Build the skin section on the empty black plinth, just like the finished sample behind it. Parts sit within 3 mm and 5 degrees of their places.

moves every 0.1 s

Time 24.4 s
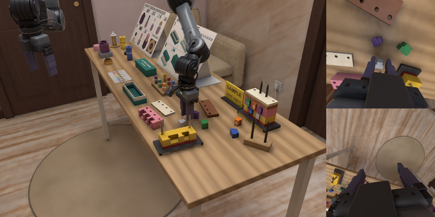C531 R391597482500600500415500553094e376571567 L517659496500600500544500410030e515558568

L500517499e488508497
L500515500500499500500e489507498
L500511500500499500478e492504498
Le496502499
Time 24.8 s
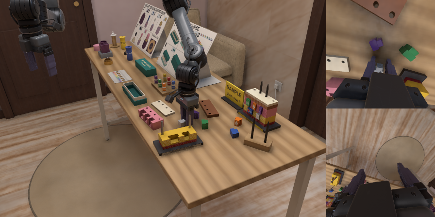C531 R391597482500600500415500553094e376571567 L517666496500600500545500411030e510561567

L500501500
hold
hold
hold
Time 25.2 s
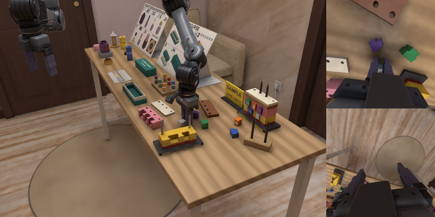C531 R391597482500600500415500553094e376571567 L517666496500600500545500411017e510561567

L500499500
L500495499500501500500e496500503
L500488499500504500500e492501504
L499478496500511500500e493500504
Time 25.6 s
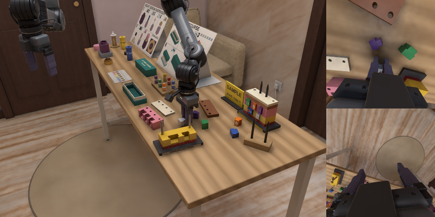C531 R391597482500600500415500553094e376571567 L517663496500600500542500409017e508562568

L500468491500519500500
L500459484500529500500
L500455478500537500500e529498480
L499461476501537500500e536498470
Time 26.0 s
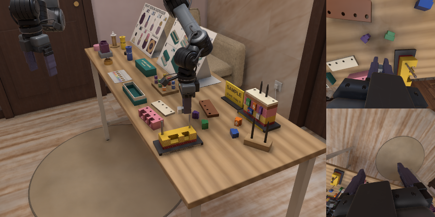C531 R391597483500600500415500553094e376571567 L516646489500600499501499400017e514561565

L500468476501534500500e534498465
L499471472501534500500e543489461
L499475464500538498500e553478452
L500480457499542496500e558467443
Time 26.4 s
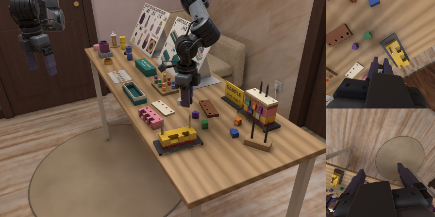C531 R391597483500600500415500553094e376571567 L516633476502600498449500414017e533555548

L498494455499542496500e552462437
L498509457499539495500e534468441
L499522466498531495500e511486460
L500531476498522495500e498500478
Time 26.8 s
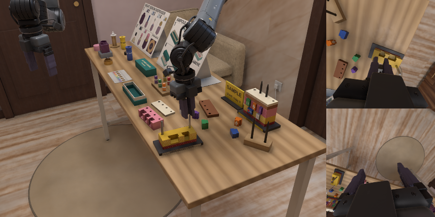C531 R391597482500600500415500553094e376571567 L515635458508600494410504456017e547544523

L500532487497512495500e494506490
L501528494496505496500
L501520498
L500512500499500499500
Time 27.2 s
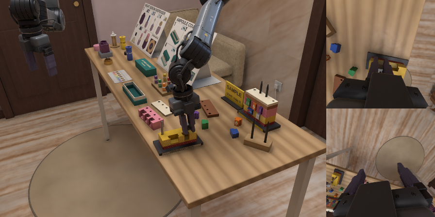C531 R391597483500600500415500553094e376571567 L516647454512599489406508467017e545546520

L500506500
hold
hold
hold
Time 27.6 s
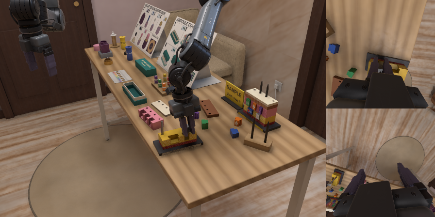C531 R391597482500600500415500553094e376571567 L516649454513599489406509467017e544546520

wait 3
L500501499
L500503498500501500500
L500504499
L500504500
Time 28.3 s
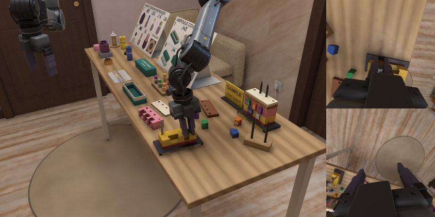C531 R391597482500600500415500553094e376571567 L516650454513599489406509468017e544547520

L499503501
L497502501
L498502501
L499504501502500502500
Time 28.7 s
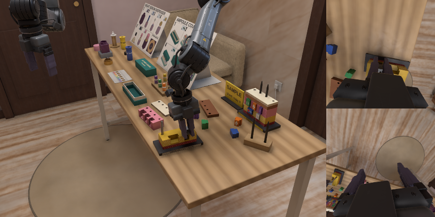C531 R391597482500600500415500553094e376571567 L515651454513599489406509468017e543547520

L500505500503500504500
L500505499503500505500
L500505499504500504500
L500505500504500504500
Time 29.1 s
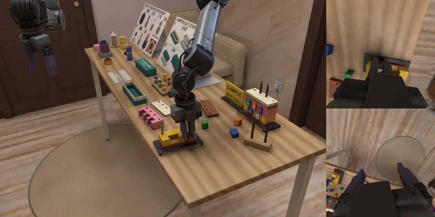C531 R391597483500600500415500553094e376571567 L515654454507600494405504468017e542549518

L500505499504500504500
L500506500503500504500
L500505500502500503500
L500505500502500502500
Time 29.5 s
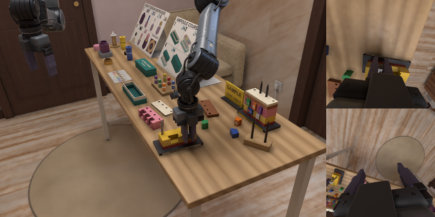C531 R391597482500600500415500553094e376571567 L515656454501600499405501468017e540550516

L500505500
L500504500
L500503500
L500501500
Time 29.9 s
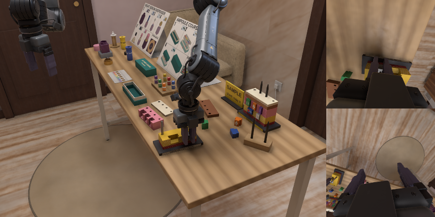C531 R391597482500600500415500553094e376571567 L515658454500600500405500469017e539551515

hold
hold
L500500500500500500510
L500500500500500500508
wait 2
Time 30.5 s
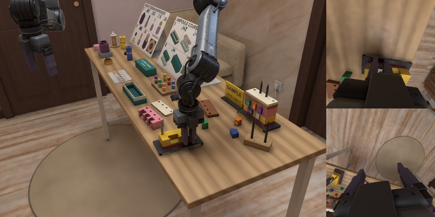C531 R391597482500600500415500553094e376571567 L515658454500600500405500469024e539551515

hold
hold
L500498500
L500493500
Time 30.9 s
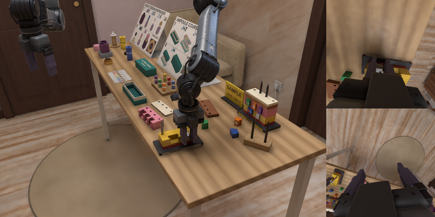C531 R391597482500600500415500553094e376571567 L515657454500600500405500468025e539551515

L501486500
L501479500
L504475501500497500503
L509475503500492500500
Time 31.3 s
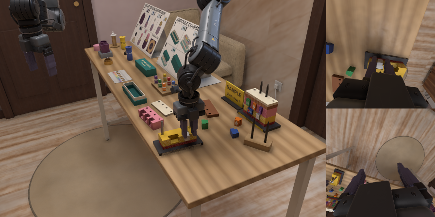C531 R391597482500600500415500553094e376571567 L516649454500600500406500467025e543547516

L518482508500485500506
L529492512500478500500
L538501515500470501512
L546509517500463501500
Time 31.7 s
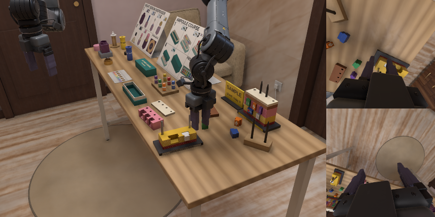C531 R391597482500600500415500553094e377571567 L526644458500600500418500443036e546545525

L550514519500460500503
L551515520501460500500
L550515520500462500500
L547515518500466499500
